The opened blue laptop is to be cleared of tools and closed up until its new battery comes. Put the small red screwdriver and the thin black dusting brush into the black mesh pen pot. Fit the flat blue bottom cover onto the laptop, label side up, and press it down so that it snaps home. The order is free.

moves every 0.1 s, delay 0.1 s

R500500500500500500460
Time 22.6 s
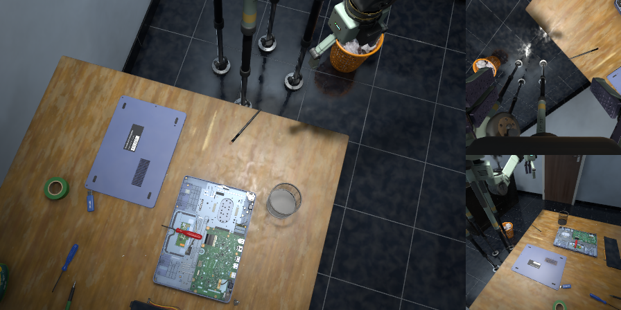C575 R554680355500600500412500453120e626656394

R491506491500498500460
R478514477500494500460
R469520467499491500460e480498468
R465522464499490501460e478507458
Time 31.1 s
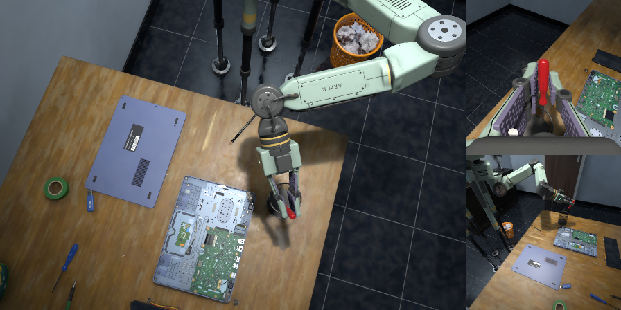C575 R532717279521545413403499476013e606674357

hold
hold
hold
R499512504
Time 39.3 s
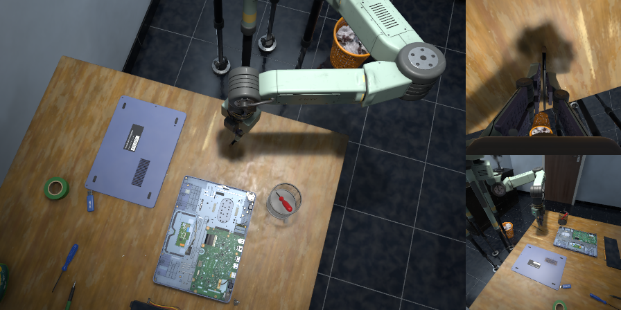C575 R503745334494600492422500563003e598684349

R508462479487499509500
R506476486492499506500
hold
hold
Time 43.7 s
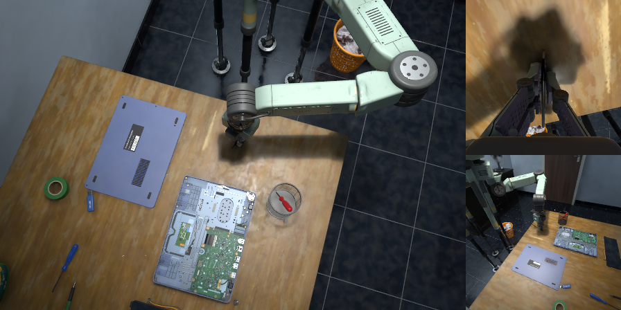C575 R504758335500600500418500558006e593690345

R503467493495500503500
R505467489492500505500
R506467485490500507500
R507464481488499508500
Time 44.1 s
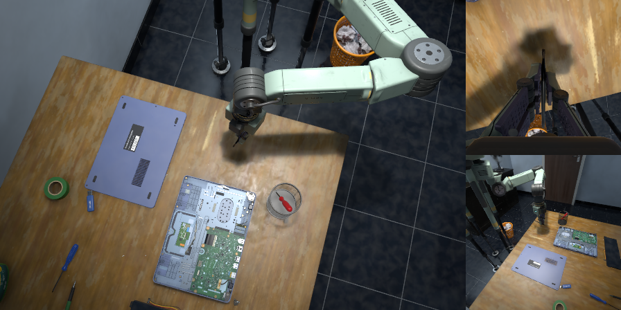C575 R505743331493599489418500558006e599683350

R508461479486499510500
R510461477485499510500
R510465477485499510500
R510469475484499510500
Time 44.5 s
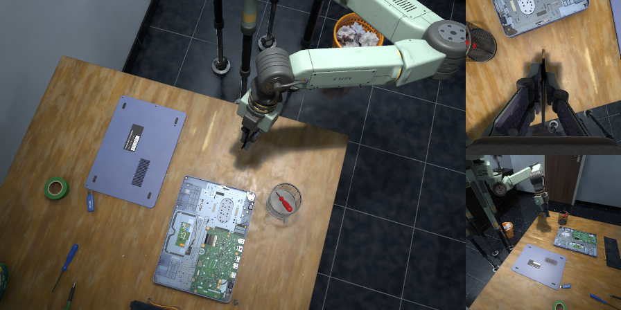C575 R509727321479593469417501556006e610680358

R511473474484499510500
R512478472485499510500
R512482471485499510500
R513485470484500510500
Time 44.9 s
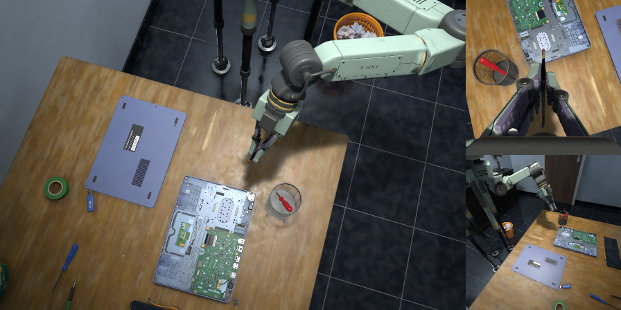C575 R514717309467579449416501555006e620684365

R514489470484500510500e520528515
R514492468484499511500
R514495468484499511500
R515495468485499510500
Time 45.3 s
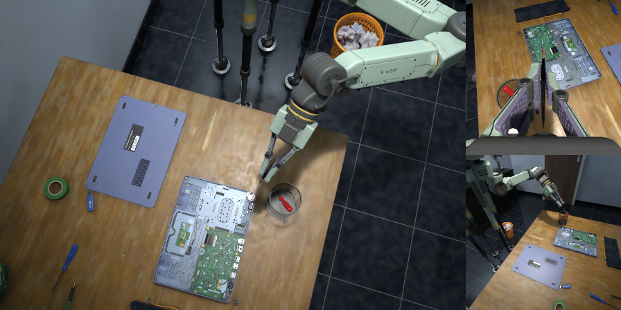C575 R520713296457560432416501554006e628697371

R515495469485499510500
R513496471486499509500
R511498477488499507500
R506498487493499504500
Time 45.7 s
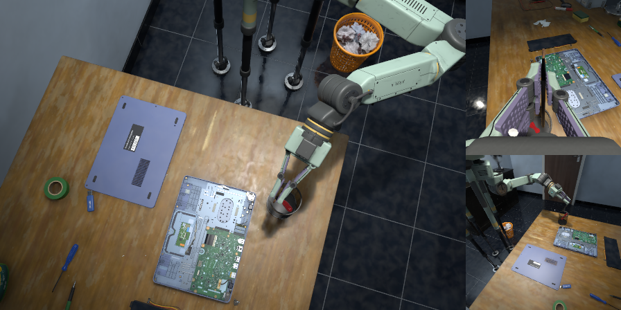C575 R525712284452540422415501553006e631710375

R502499496
R500500500
hold
R500503500
R501513503500500501500
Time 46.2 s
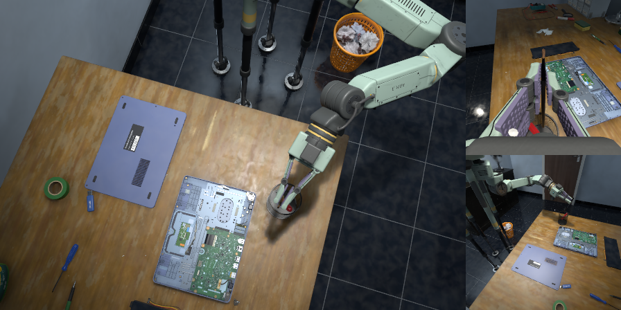C575 R526712283452538421415501553006e631712376

R504526506e503525510
R505534508e504530514
R505536509e503529515
R505534508e502526515
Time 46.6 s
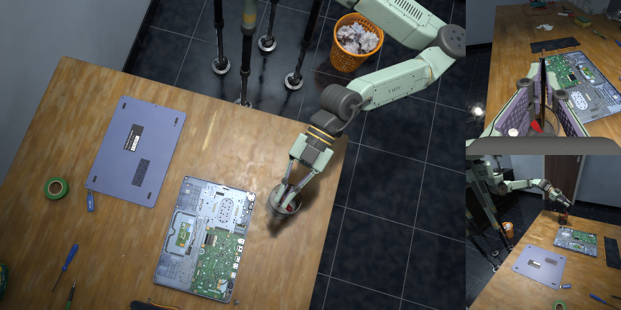C575 R527723286451537421415500553006e632723381

R505531507e502523515
R504525506e500519512
R503519505e500513509
R501510503
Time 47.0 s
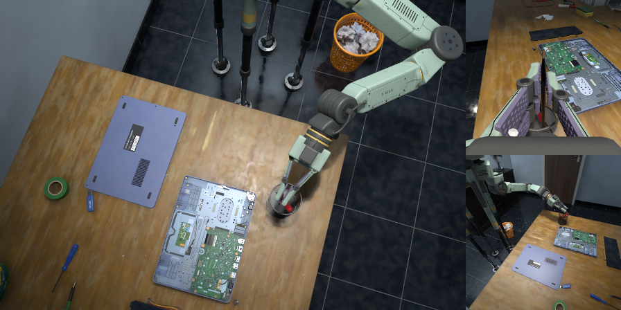C575 R529735289451537421415500553006e633731386

R500503501
hold
hold
R500500500500500500515
hold
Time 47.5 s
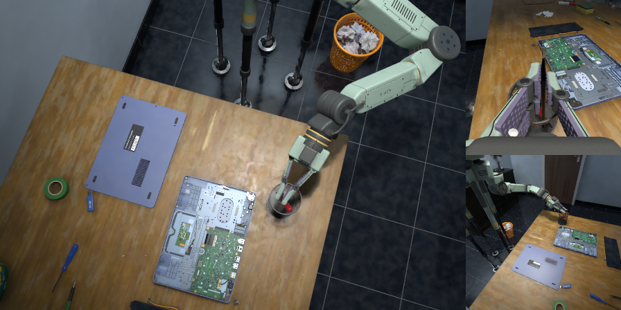C575 R529736289451537421415500553006e633732387

hold
hold
hold
hold
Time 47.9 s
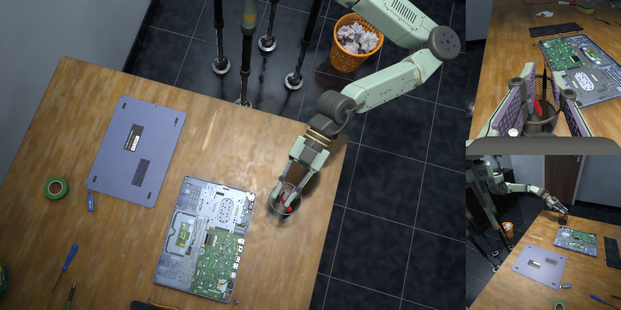C575 R529736289451537421415500553021e633732387

R501493500
R501481501
R498469502501500500479
R494461504501498501500
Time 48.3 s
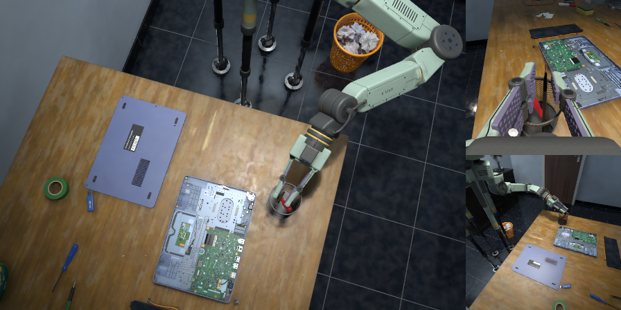C575 R530731289451537421415500553021e634726385

R484467506503495505500
R470484509506491509500
R459498509507488512500
R455506509507487512500
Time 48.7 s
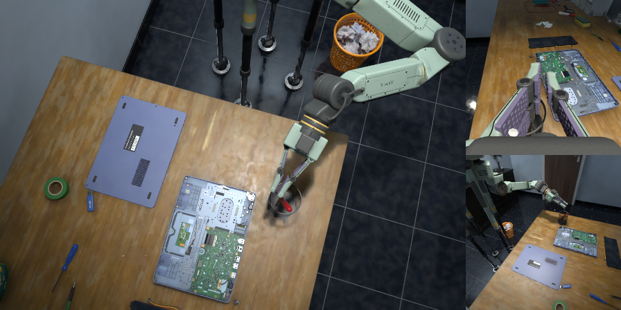C575 R521720292455538419411489544000e626726372

R456508511508487513500
R457509513508487513500e450520463
R458509515508487512500e448518466
R459509517508487512500
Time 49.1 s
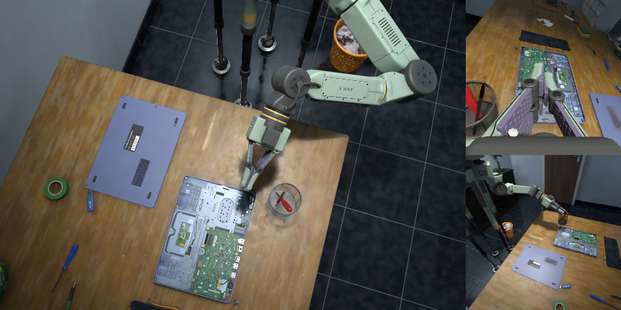C575 R502724297464540416408468524000e605734357

R462508519508488512500e451502473
R462509521508488512500e456485473
R463509523508487512500e458469472
R463509525508487513500e457463474
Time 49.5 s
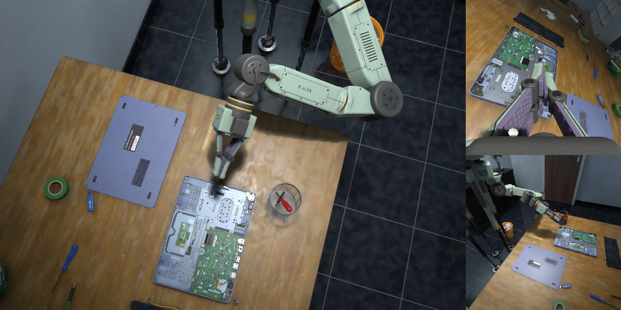C575 R486727305471545415413451503000e586729345

R464508526508487513500e452466479
R465508526508487512500e451468483
R465509527509488512500e450469488
R466509528509488513500e450471493
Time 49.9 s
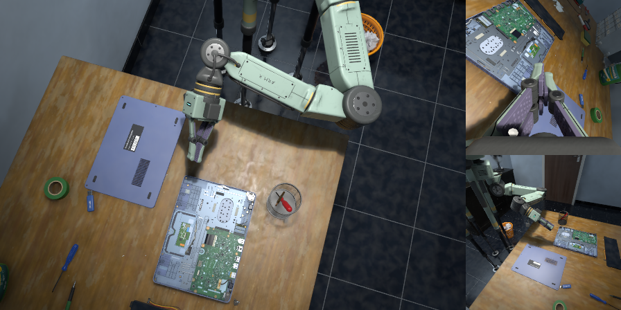C575 R471731316479550416425437481000e565715338

R465508528509487513500e450471496
R466508527508488513500e450473501
R465509528508488512500
R465509528509488513500
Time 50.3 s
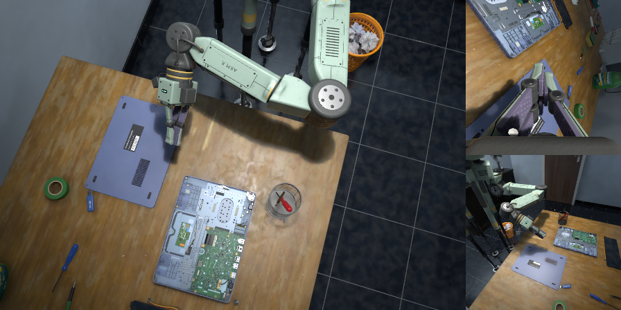C575 R456735328484556419443427461000e544706338

R466509528509488513500
R466509528508488513500e458457512
R466510528508488512500e461430515
R466510527508487513500e460447520
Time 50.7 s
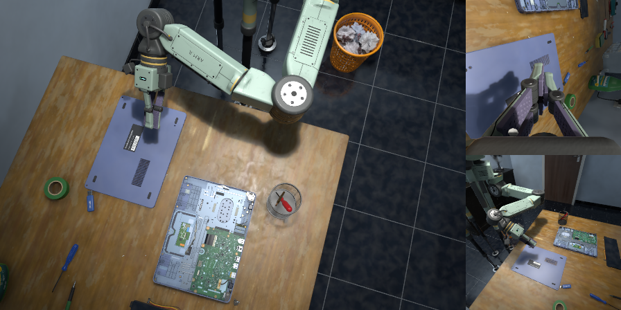C575 R441738340488563423466425444000e525694343

R468523526509489511500e464479520
R474530519507491510500e470494516
R483537514504494507500e480510509
R492538507
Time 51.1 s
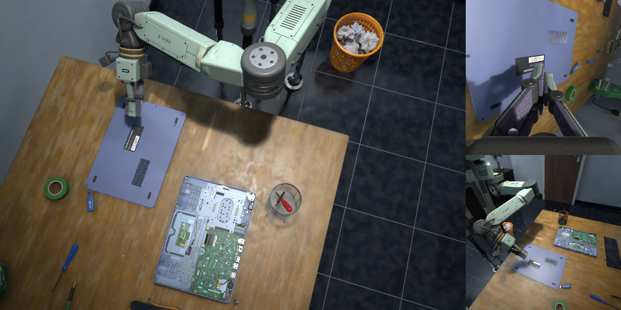C575 R429749350489569428487427432000e511691350

R498530501501500501500
hold
R501502500
hold
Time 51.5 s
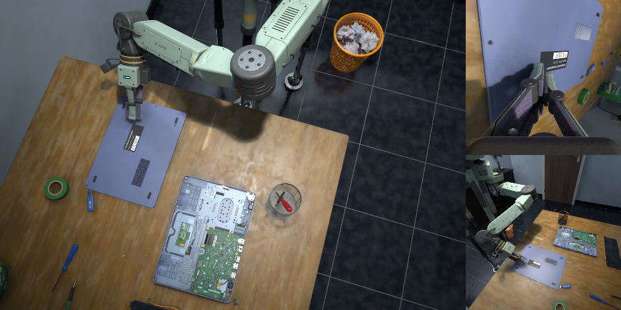C575 R428759351489569429489428432000e510695350

hold
R500504500
R500508500
R500510500
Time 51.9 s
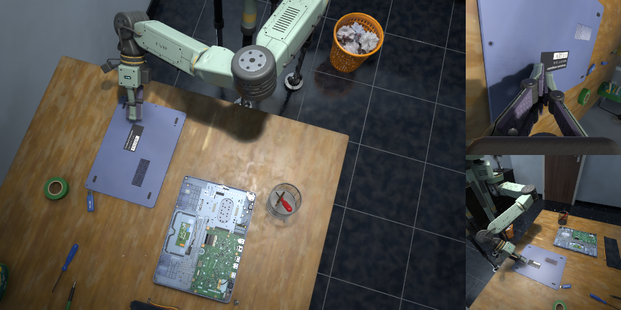C575 R428760351489569429489428431000e510696350

R500509502
R499505511
R499505522
R498504529
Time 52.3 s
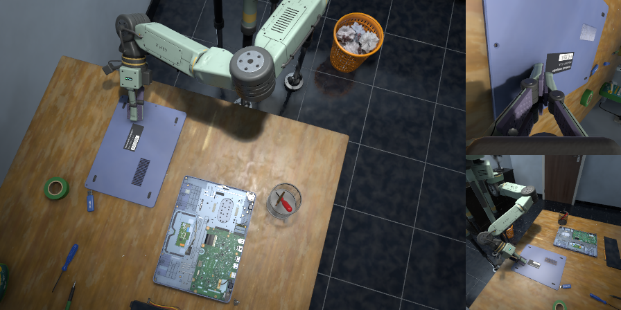C575 R428762354489569428489427432000e508697351

R498504531e483497512
R497504531e481489515
R497504531e482484516
R498504532e482485517
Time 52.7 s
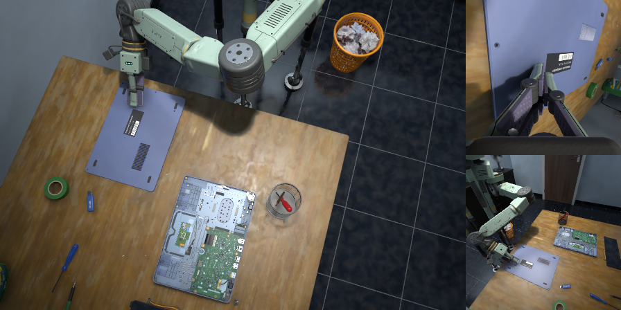C575 R427762366489568428490427432000e501693357

R498504531e482486518
R498504530e483487518
R498502527e485493516
R499495518497500499500e488493514
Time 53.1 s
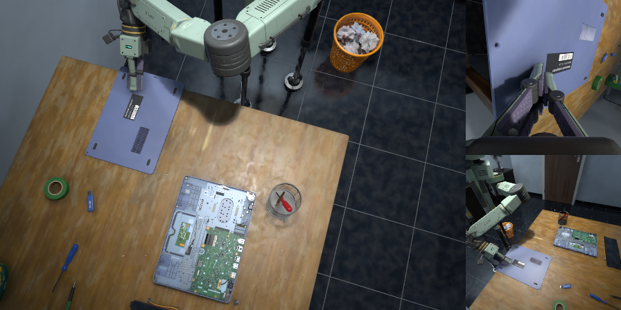C575 R426762378489569428489427432000e494688364

R500487509493500500528e489485516
R501484508491500500500e489484517
R502488514491500500500e487490519
R503494527490500500500e478490533
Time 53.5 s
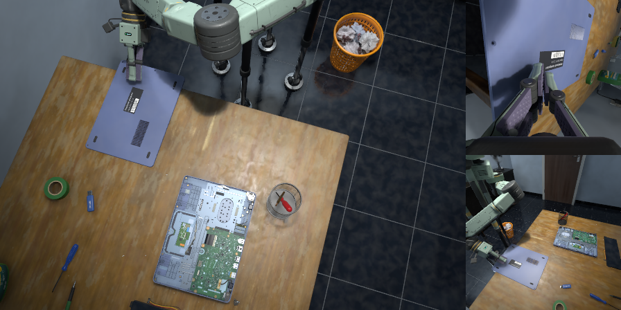C575 R426757383489561422489421440006e489683371

R504496538488499500500e472488546
R504497539488499500500e473491549
R503500533489500500500e478500541
R502506520492500499500e484509527
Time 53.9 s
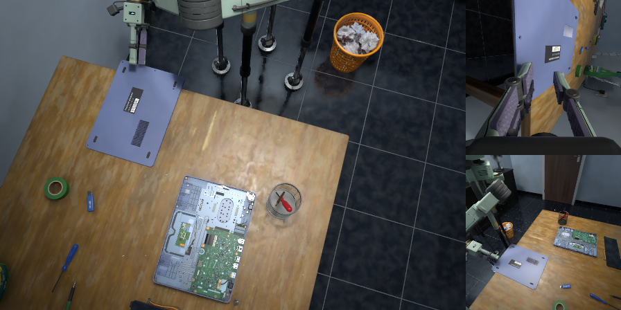C575 R428756397489547412490412454028e478679390

R501514511493499499500e487510523
R501522505493499500500e488510524
R500525502494500500500e490514519
R500517500
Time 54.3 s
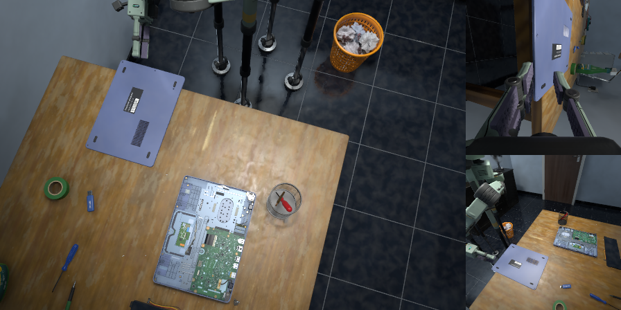C575 R428762402490537408489407464028e473685399

R500507500499500500500
R500500500
hold
R500500498
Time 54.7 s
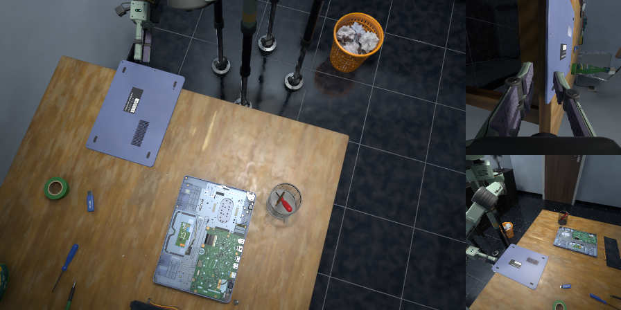C575 R428765401490535407489407466028e472686400

R498500491
R495500483
R495499481
R495497485500501500493
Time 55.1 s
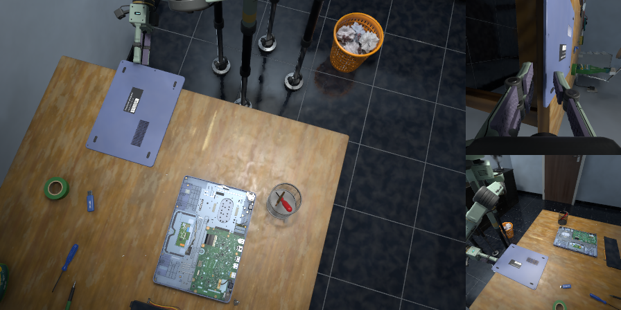C575 R427765397490535407489407466028e474685397

R497490492498501501500
R500483497496500501487
R501477500495500501500
R500475499494500502493
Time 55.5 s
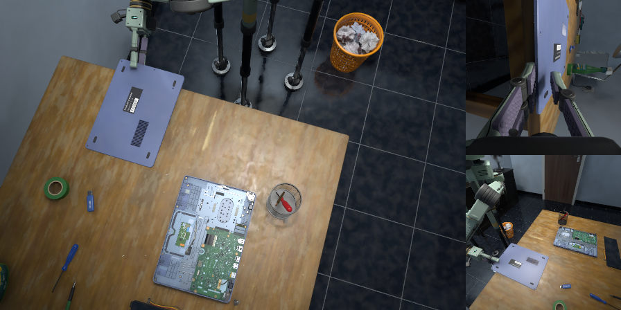C575 R426761394489533406490406468016e474683396

R499472497494500502500
R498473495495500501500
R499482496497499501500
hold
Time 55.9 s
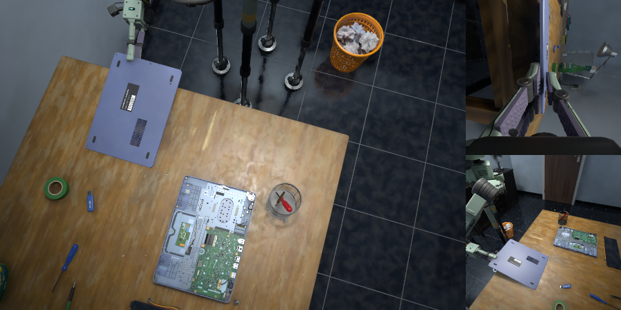C575 R426749392489525404492403476008e476676397

R500500500499500500500
R500501501500500500492
R500500501500500500500
hold
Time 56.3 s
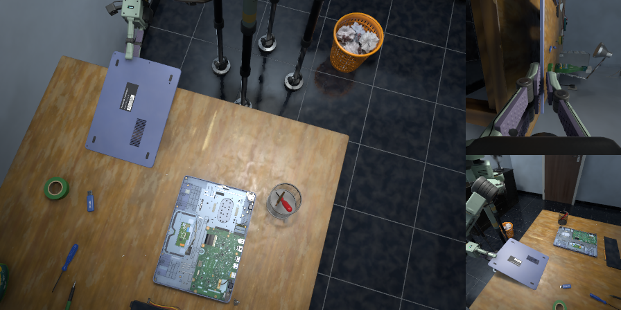C575 R426749392489524404493403476005e476676397

R500500500
hold
hold
hold
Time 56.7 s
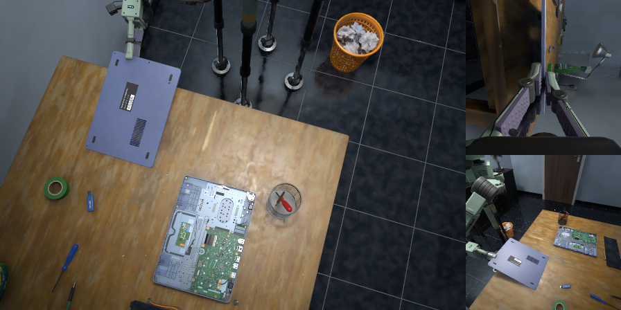C575 R426749392489523403493403477004e476676397

hold
R496495487499500500500
R492490474497500501500
R490487465495500501500
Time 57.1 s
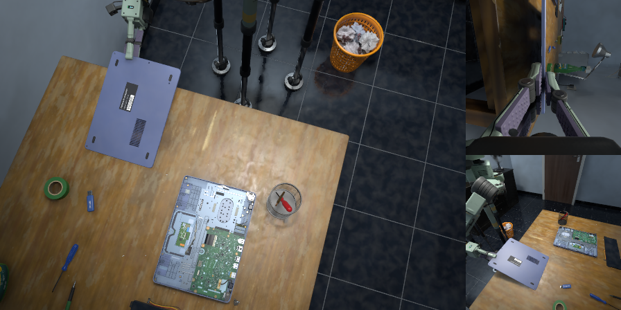C575 R425747389489522403493403479003e477675395

R490486465494500501500
R493487463494500502500e509497483
R499488462495500502500e511499478
R508491459496500501500e516500470
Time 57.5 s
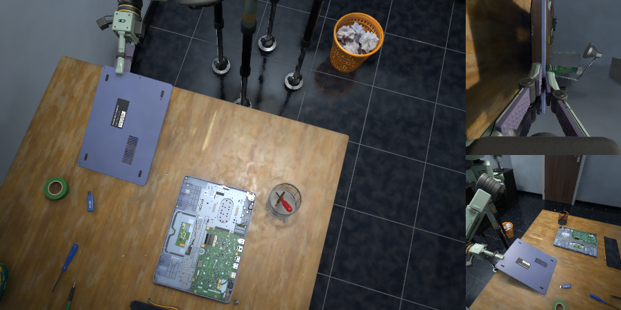C575 R421742373489515402496401485003e481673388

R516493459497500500500e520498467
R523496459e522495469
R526497459498499500500e523490474
R526497460e524494474
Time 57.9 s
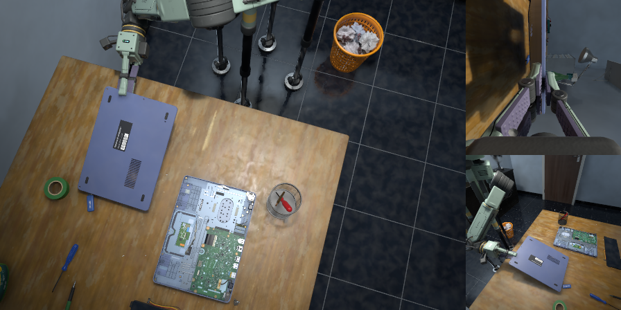C575 R428740356488512401496401488003e490671375

R527497460498498500500e527498470
R528498460e529498471
R529499461498499500500e531501471
R529500464498499500500e530501475
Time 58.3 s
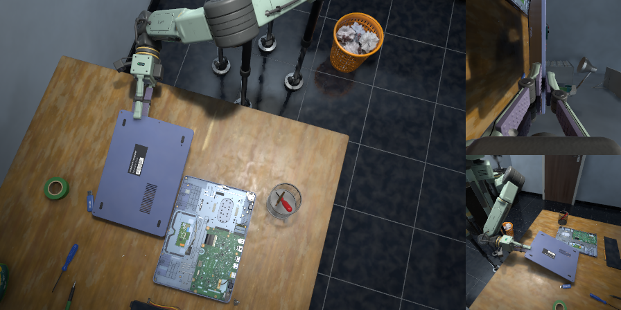C575 R440739339489511401496401489003e503670363

R531501464e529497480
R532502465498499500500e531498480
R533503466498499500500e533502479
R534505468498498500500
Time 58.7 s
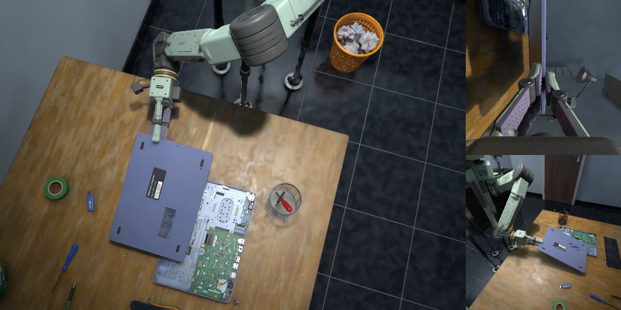C575 R453739324490510401497400491003e517669353

R536505468497498501500
R536505470e536506482
R537506470498499500500
R533506473498499500500
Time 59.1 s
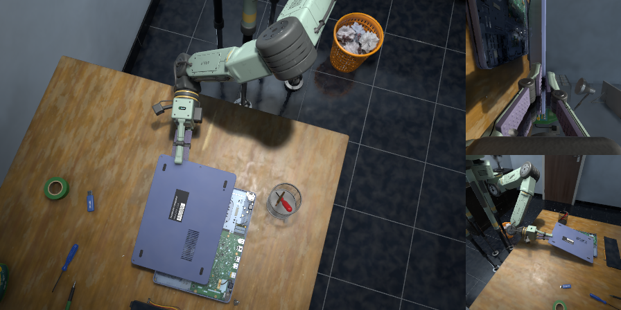C575 R468742311491508401498400493003e531671347

R526504478e525502492
R516502487e519505493
R506501496e507502497
hold
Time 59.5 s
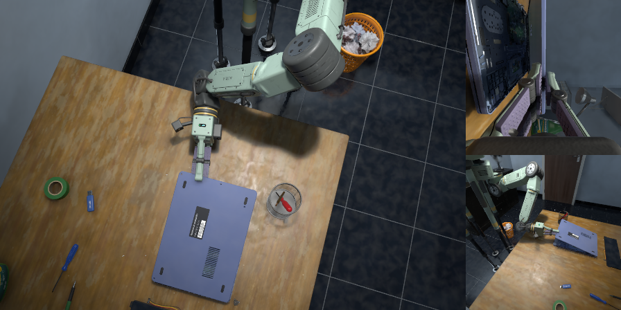C575 R478744303492506401498400494003e539671344

hold
R498499499
R497499498499499500500
R498501499
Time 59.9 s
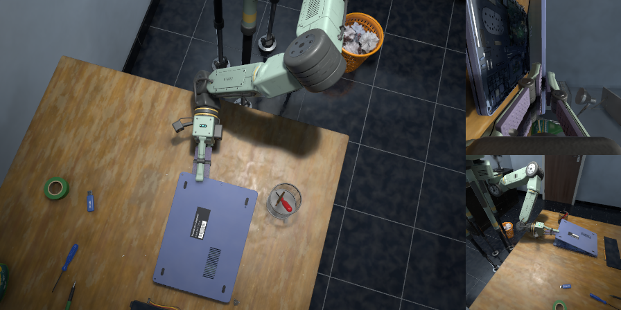C575 R477743303492506401498400494003e538671345

R499505499
R500507499
R500506500500500500510
hold
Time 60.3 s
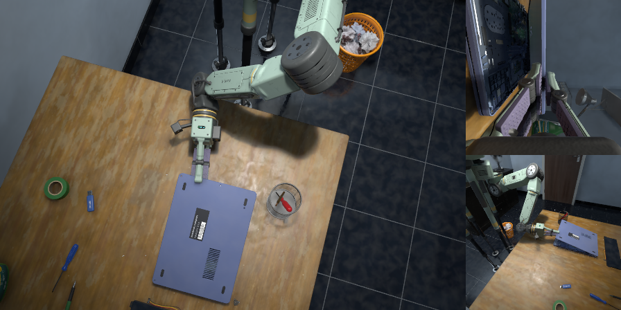C575 R477745302493506400498400494003e537674344

hold
R500501500
R500502500501500500500
R500505502506500499500
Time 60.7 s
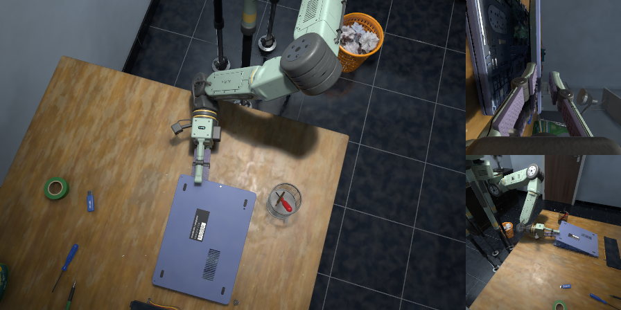C575 R477746302493506400498400494016e537674344

R501510503512500497500e515498498
R500512503515501496500e523503495
R501513501515500496500e522502495
R501513501515500496500e520503496
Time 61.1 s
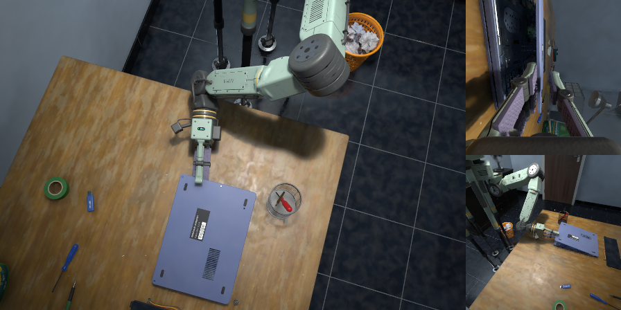C575 R477750303493523403494403477016e544674342

R500512502514500496500e520507495
R501507501509500498500e516507496
R500502500e506502499
hold
